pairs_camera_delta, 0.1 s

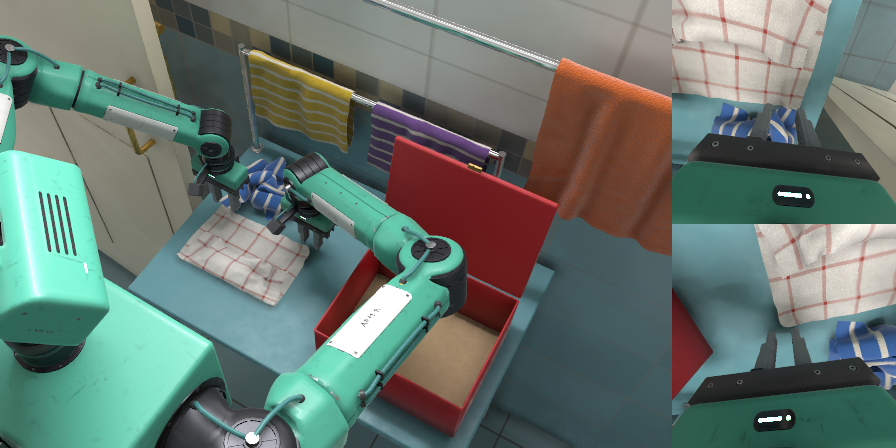R -50 31 1547, 0 57 82, -84 -44 31, 22. L -232 -50 1586, 0 58 81, -85 -43 31, 35. Base. Camera 1328, -1 -57 -82

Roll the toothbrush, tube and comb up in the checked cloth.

R: position x=-10 y=-7 z=-8 rotation rx=-0.1 ry=+0.0 rz=+0.0 grip=+8 | L: position x=-1 y=+1 z=+2 | base forward=+0 left=+0 turn_left=+0.0
